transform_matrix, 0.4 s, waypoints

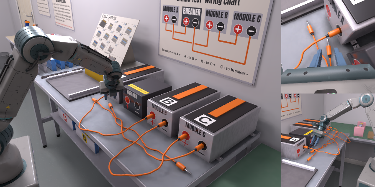R 575 167 924, 11 56 -82, 98 -18 1, 34. Camera 210 -850 1451, 42 80 -43, 88 -47 0
matrix: 0.138 0.984 0.109 0.575 0.810 -0.175 0.560 0.167 0.571 0.011 -0.821 0.924; gripper: 0.034

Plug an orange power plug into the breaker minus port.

matrix: 0.127 0.988 0.091 0.577 0.810 -0.157 0.565 0.172 0.572 0.002 -0.820 0.905; gripper: 0.028
